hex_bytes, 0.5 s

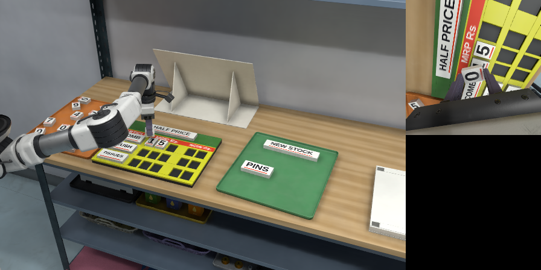R -206 848 1348, 0 100 1, 12 1 -99, 45. Base. Camera 1801, -1 55 84, 100 1 0

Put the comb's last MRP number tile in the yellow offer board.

AB49DD8198007F2C55AE7800800800
